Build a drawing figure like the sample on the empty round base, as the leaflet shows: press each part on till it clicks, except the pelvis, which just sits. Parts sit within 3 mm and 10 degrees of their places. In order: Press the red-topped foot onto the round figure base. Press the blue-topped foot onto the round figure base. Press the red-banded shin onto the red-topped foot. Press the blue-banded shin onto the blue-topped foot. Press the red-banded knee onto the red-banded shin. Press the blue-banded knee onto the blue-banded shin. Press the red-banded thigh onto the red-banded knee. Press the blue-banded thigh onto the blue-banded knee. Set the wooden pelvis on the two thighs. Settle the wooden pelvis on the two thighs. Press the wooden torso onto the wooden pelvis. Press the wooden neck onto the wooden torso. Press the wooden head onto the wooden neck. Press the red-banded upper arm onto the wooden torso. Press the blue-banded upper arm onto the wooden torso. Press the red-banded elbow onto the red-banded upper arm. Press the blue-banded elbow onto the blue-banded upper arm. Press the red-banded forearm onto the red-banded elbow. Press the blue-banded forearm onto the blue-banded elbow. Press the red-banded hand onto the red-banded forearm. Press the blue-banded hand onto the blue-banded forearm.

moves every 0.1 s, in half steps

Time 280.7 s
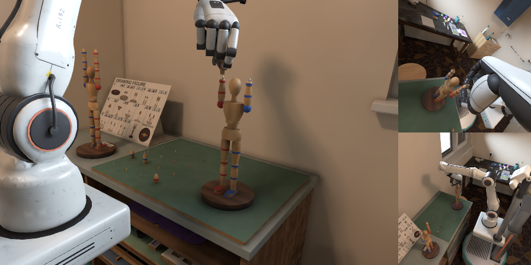C517 R518517440501600499520499402001t525550654i526581656m509564589r485561580l469559572e445454388

R500504498
R500506498
R500508498
R498508498
hold
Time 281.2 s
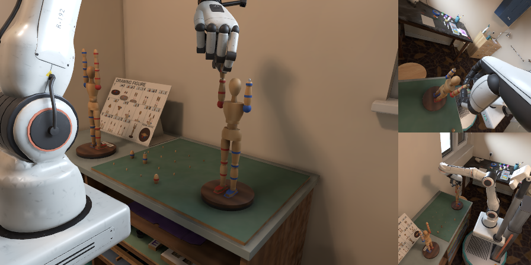C517 R518519440501600499520499402001t525550654i526581656m509564589r485561580l469559572e446454388

hold
hold
R498498500497500495500t502514494i502488494m500500502r500499501l501500501
R498500500495500491500t503522489i504480489
R498506500495500493500t504525487i505477486
R498508498t504526486i505476485r500501499
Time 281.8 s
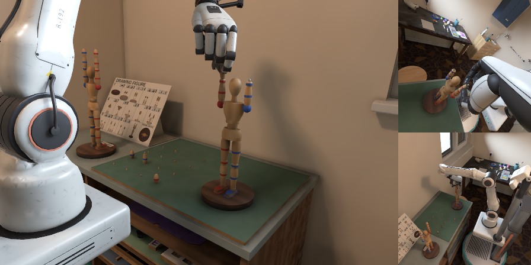C517 R518520440505600497520496402001t525550655i526581657m509564590r485560581l469559573e445454389

R500510498m500500499l500500499
R500516498
R500520498
R500522498
R501522496
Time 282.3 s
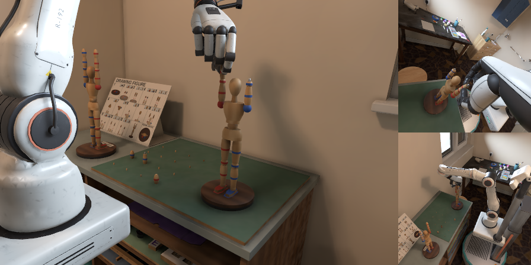C517 R518520440507600496520495402001t525550654i526581656m509564589r486561580l468559572e445454389

hold
hold
hold
R502516498501500504500t501513495i502487494
R502510498503500507500t500500501i500499500
R503504496503500509500t500499500i500501500
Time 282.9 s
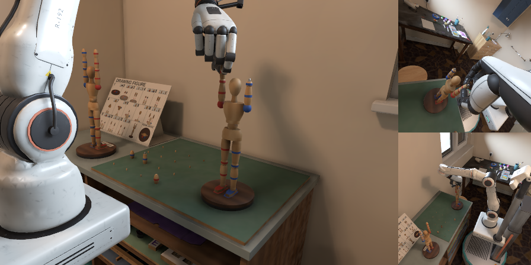C517 R518520440505600498520497402001t524550654i526581656m509564589r486561580l468559572e445454388

R503500496503500507500t500498500i500502500
Rt500498499i500502500
R498496498t500497500i500503500
R498496498t500495500i499507500m500499506r500497504l501498503
Rm500499508r500496505l501496505
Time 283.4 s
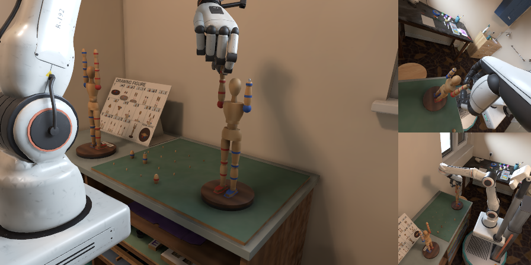C517 R518520440502600499520499402008t524545654i526586656m509563591r486560581l469559573e445454388

Rt500498500m500500508r500498509l501498507
R500494498m499500508r500499506l501499505
R500476498m499499507
R496456499m500499506r500500503l501500502
R483448503500492502500m500500503r500500503l501500502
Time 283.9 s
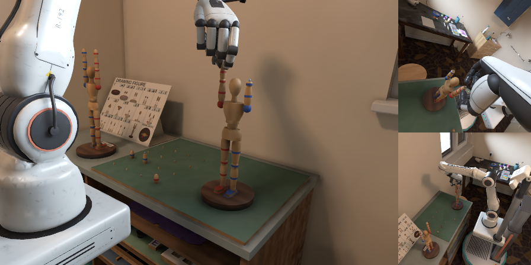C517 R518515440502600499520499402012t524543654i525590656m509562604r486557590l470556581e445454388

R464460508500484502500r500500503l500500503
R445506513500476500500r500500503
R430552517500468500500l500500502
R426574520500466500500
R424574520500466500500l501500501
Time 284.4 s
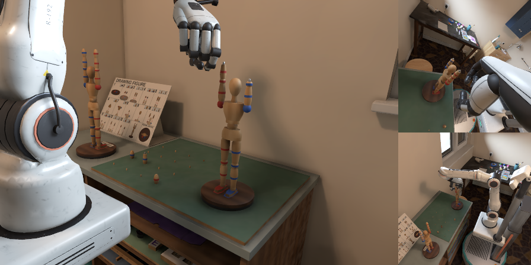C517 R503521445502600499543498410012t524543654i525590656m509562605r486557594l469556584e437451381

R426574520502466500500
R427574522502464502500
R431574527502464502500
R434576531502466502500
R437578536502466502500
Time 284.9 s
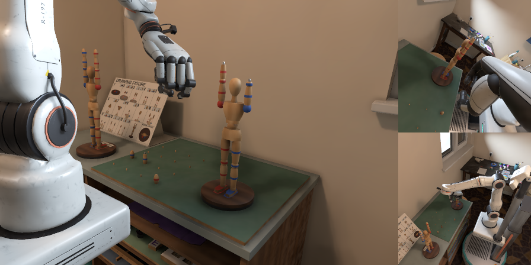C517 R484542453502600499571498429012t524543654i525590656m509562605r486557594l470556585e432450377

R442578543502466502500
R445578548504464503500
R451576553504464503500
R454576555502466502500
R457576562502464502500
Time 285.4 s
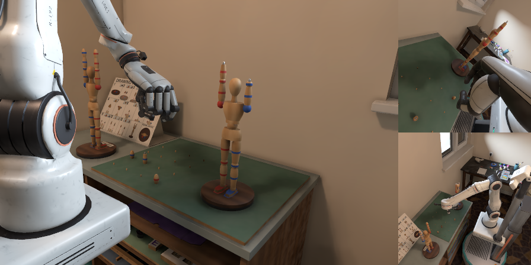C517 R469564467502600499590498456012t524543654i525590656m509562605r486557594l470556585e431452386

R463574565504464503500
R464574567504464503500
R464574567504464503500
R467574565504464503500
R470574560504466503500
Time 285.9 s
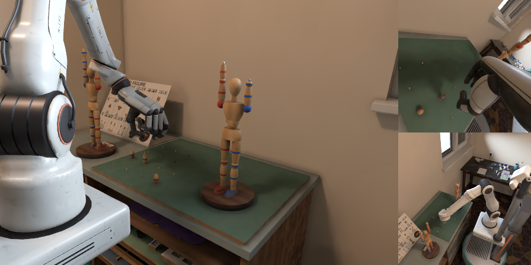C517 R460583483501600499599499485012t524543654i525590656m509562605r486557594l470556585e428457403

R476572549504470503500
R487562528504480501500
R497544508504490501500
R500522500
R502506498
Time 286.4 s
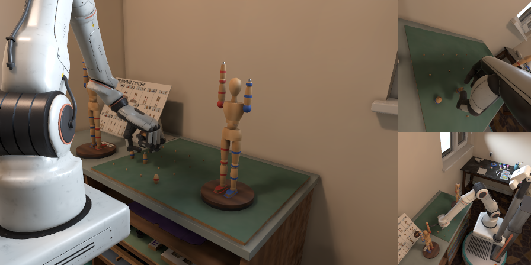C517 R455600492500600499600500504012t524543654i525590656m509562605r486557594l470556585e427463413

hold
R502498498
hold
hold
R500512498
R500528498
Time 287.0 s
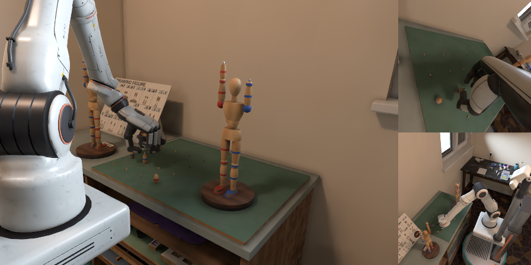C517 R456601493500600500600500505012t524543654i525590656m509562605r486557594l470556585e427463413

R498532498
R498524498
R501510496
R503502496
hold
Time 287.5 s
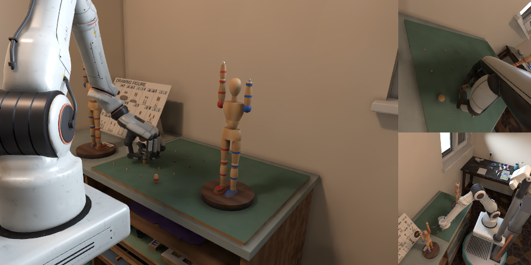C517 R456607492500600500600500504012t524543654i525590656m509562605r486557594l470556585e427465417

Rt500502500i500497500
Rt500505500i500495500
Ri500495500
Ri500495500
Rt500502501i501495500
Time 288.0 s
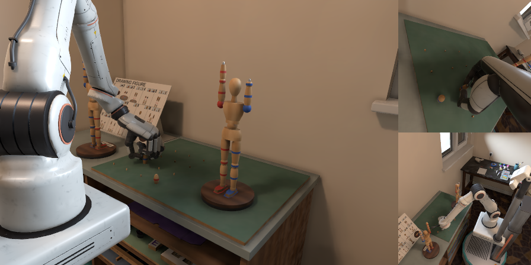C517 R456607492500600500600500504004t524548654i525585657m509562605r486557594l470556585e427465417

Ri501495500
Rt500503500i501495500
Rt500500499i500499499
Rt500503498i500497498m500500498r500500498l500500498
Rt501506497i501494496m500500495r500500496l501500496
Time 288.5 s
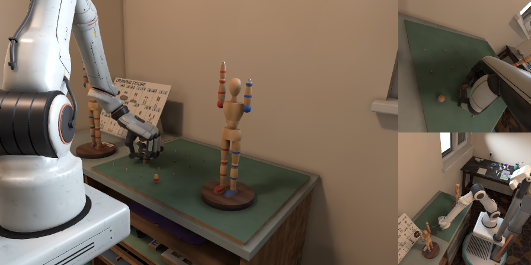C517 R456606492500600500600500504002t524549655i526582657m509562605r486557594l470556584e427465417

R500498498t501507497r500500496
R500492498t501507497i501493497m500500495r500500496l501501496
R500486498m500500496r500500496l501501496
R500478498m500500496r500500496
R500472498m500500496r500501496l500501497
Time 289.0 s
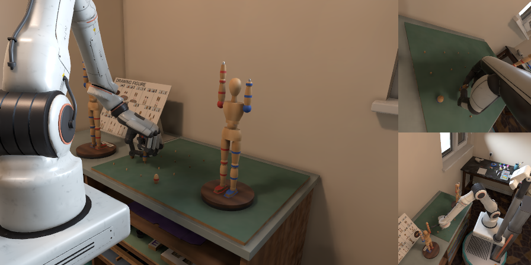C517 R456603492500600501600500505000t525550654i526581656m509562596r486557586l470557577e427464415

R500468498m500500496r500501496l500501497
R500470498m500500496r500501496l500501497
R500482498m500500496r499501496l500501497
hold
Rm500502498r499502498l500501498
hold
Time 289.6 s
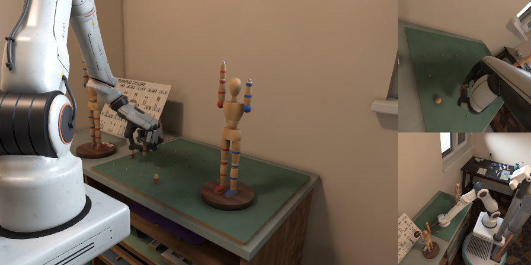C517 R455598492500600500600500504001t525550654i526581656m509564590r486559580l469559572e427462412

R502496498
R505478497m500500499r500502499
R512456498
R535440496
R556436495
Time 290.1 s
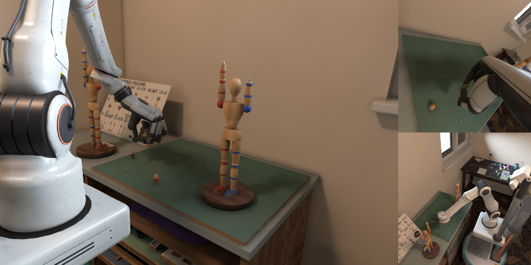C517 R461589492500600501600500505001t525550654i526581656m509564589r486561579l469559572e428459406

R572434494500502498500
R578434493
R580436493
R580436493
R580436493
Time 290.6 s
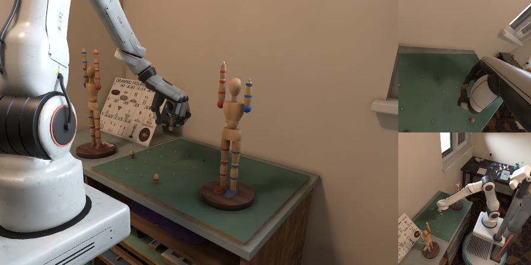C517 R482571490500600501600500504001t525550654i526581656m509564589r486561579l469559572e434455396

R581434491
R579434489501502496500
R576434484
R575430478
R572428472503500496500
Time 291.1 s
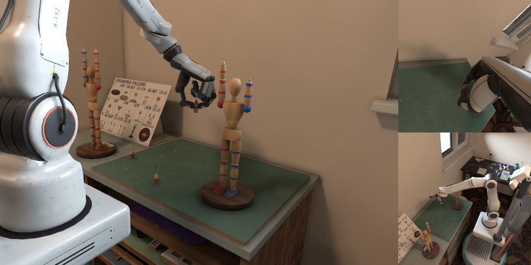C517 R504552486501600501600498503001t525550654i526581656m509564589r486561579l469559572e437453389

R565430464
R562428458
R557428451
R552430446
R545430439500502498500
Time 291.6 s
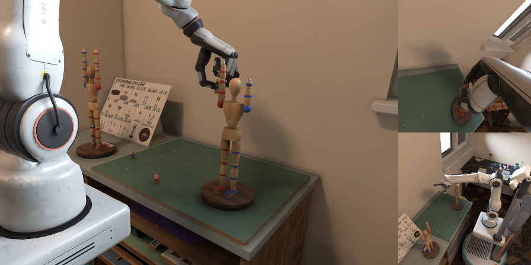C517 R518535475502600502600498504001t525550654i526581656m509564589r486561579l469559572e436450378

R540430434
R534432429
R531434426498502498500
R527436423
R525436423498500498500
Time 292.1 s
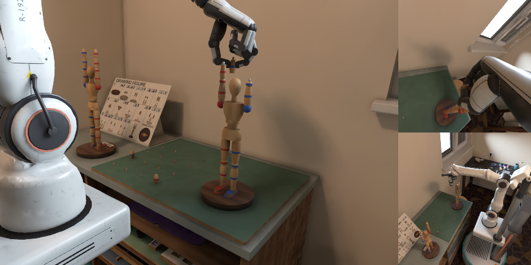C517 R528515453503600503600496502001t525550654i526581656m509564589r486561579l469559572e429449366

R525436421
R524438419500502498500
R526452415
R526474419
R520520439
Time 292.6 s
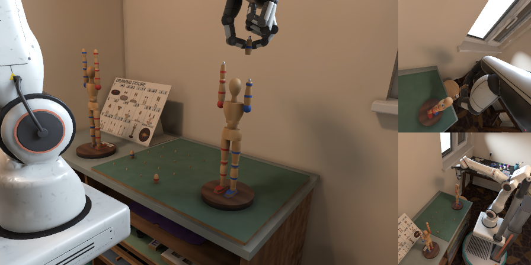C517 R535503431504600504600495502001t525550654i526581656m509564589r486561579l469559572e420450358

R512558464
R505562485
R500544498
R498522502
hold
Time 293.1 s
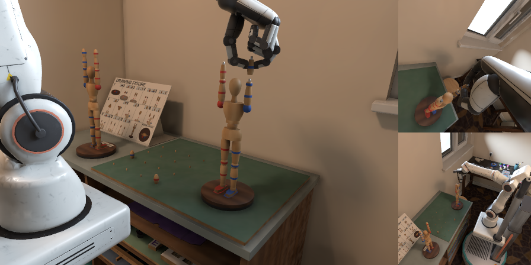C517 R536515428504600503600495502001t525550654i526581656m509564589r486561579l469559572e418451357

R500500498500500498500
R500500498
hold
hold
R500498500
hold
hold
R500500500
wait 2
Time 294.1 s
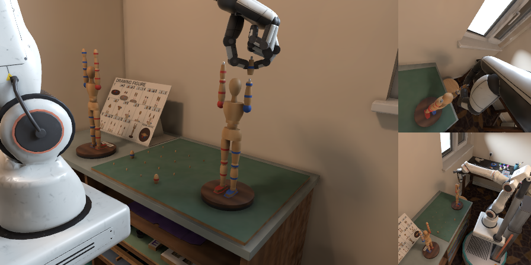C517 R536515428505600503600495502001t525550654i526581656m509564589r486561579l469559572e418451357

R498502500496500497500
R496506497494500497500t499506498
R496508497496500497500
R500506500
R500506500
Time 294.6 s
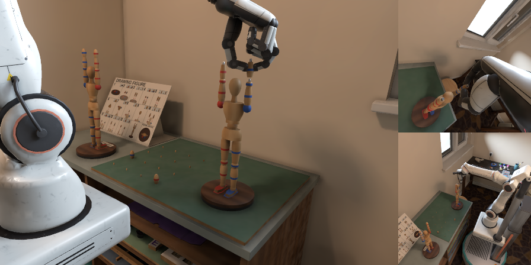C517 R536517428507600500600493502001t524550654i526581656m509564589r486561579l469559572e418451357

R500506500
R500508498
R500506500
R500504500
hold
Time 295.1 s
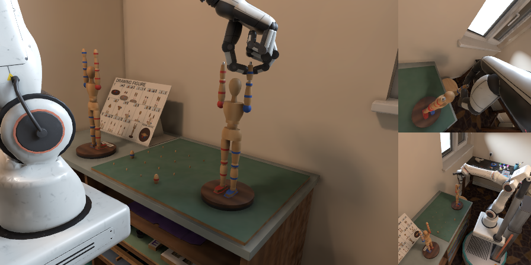C517 R536519428507600500600493502001t524550654i526581656m509564589r486561579l469559572e418451357

hold
hold
R500500498503500505500t502513495i503487493m500500502r500500501l500500502
R501502496507500509500t503521490i504480488r500499502
R503504496505500507500t503524487i505477485r500500501
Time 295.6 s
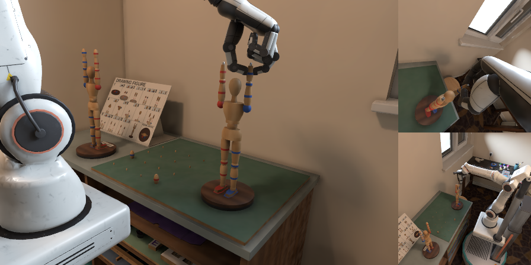C517 R536519428503600503600497502001t524551654i527581657m509564590r486560581l469559573e419451357

R502506498t503525487i504475485m500500499r500500499l501500500
R500510500l501500499
R498514500
R498518500
R498522500
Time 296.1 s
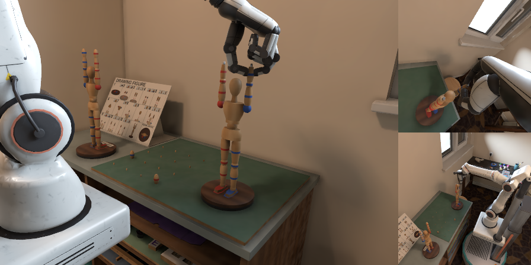C517 R536520428504600504600496502000t524551654i526581657m509564589r486561580l469559572e419450358

R498522500
hold
hold
R498516500496500499500t501513494i502487493
R496508499494500497500t500500501i500499500
R496504501495500495500t500499500i500501500
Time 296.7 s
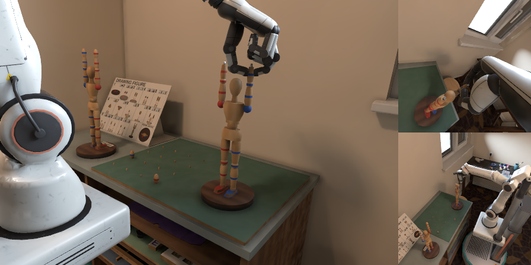C517 R536520428505600503600495502001t524550654i526581656m509564589r486561580l469559572e418451357

R498502502497500495500t500498500i500502500
R500498500t500498500i500502500
R500496500t500497500i500502500
Rt500493500i499507500m500499506r500499502l500500503
R498494500t500495500m500499508r500497509l500499505
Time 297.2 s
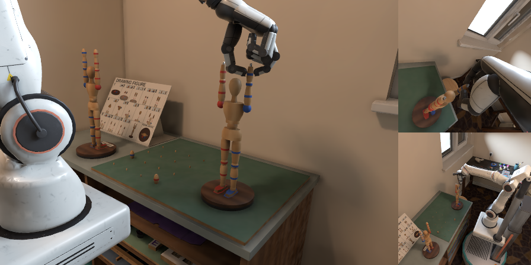C517 R536520428507600501600493502008t524545654i525586657m509563591r486560581l469559573e418451357

R498476500t500498500m500500508l501496506
R498454500m500500508r500499504l501498507
R485432506500502500500t500499500i499502500m500499507r500500503l500500504
R465426512500504502500m500500503r500500503l500501504
R437448522498504502500m500500503r500499504
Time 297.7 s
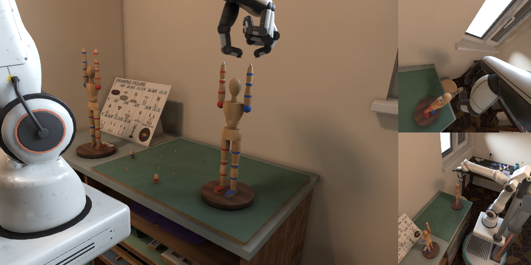C517 R532506429507600501600493501013t524542654i524592657m509562603r486558590l469557582e417451355

R411476532498506502500r500500503l501499503
R401488536500506502500r500500502l501499501
R399490536499506504500l501499501
R399492536499506504500
R398494538499506506500
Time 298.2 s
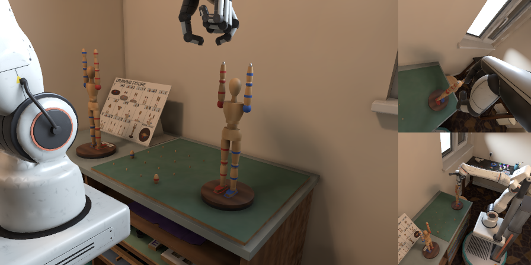C517 R506501439508600500600492494014t524542654i524592657m509562605r486557593l470556585e419453346

R398494538499506506500
R398498538499506506500
R403512534499506506500
R409532533499504506500
R424560528499504506500
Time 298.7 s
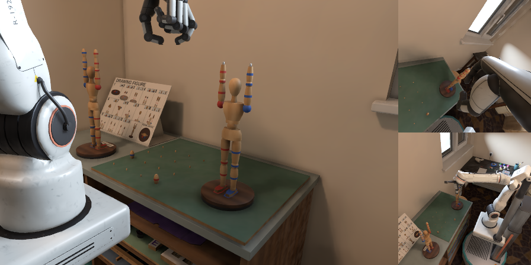C517 R479503449507600500599494488014t524542654i524592657m509562605r486557593l470555585e427452346

R448584518499506506500
R472600509499506506500
R487608504501506506500
R498608500501506504500
R503608496502506502500
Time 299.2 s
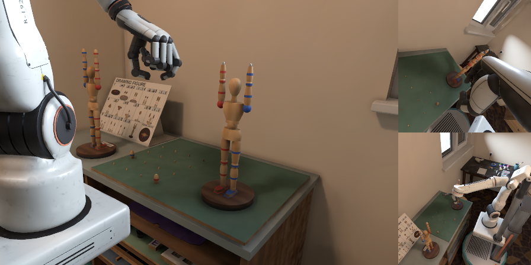C517 R471530452504600499598496482014t524542654i524592657m509562605r486557593l470555585e429451352

R501608496502508502500
R500608498502508502500
R502606498502506502500
R503606496502506502500
R501608496502506502500
